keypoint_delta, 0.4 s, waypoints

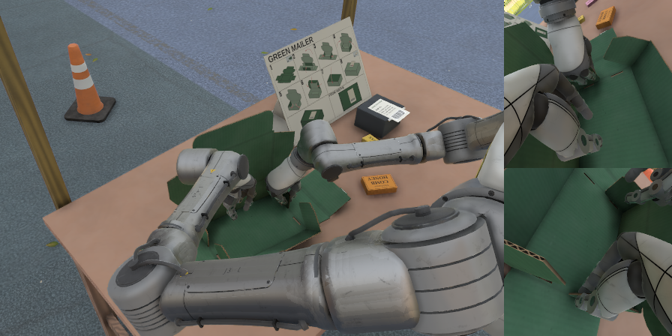R 94 902 866, 13 95 30, -92 23 -32, 0, tips 17 40 134, 18 53 135, 7 49 68, -11 47 60. L -27 834 764, -1 100 -1, -67 -2 -74, 13, tips 15 -30 134, 16 -71 135, 7 -47 81, -11 -43 71. Base. Camera 938, 0 67 74, 100 0 0

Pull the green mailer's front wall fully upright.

R499505501503499501503500501t504525491i504482492m500499501r500499500 L501493499496499497502499503t500501500i499499500m499500500r500500499 B500500500
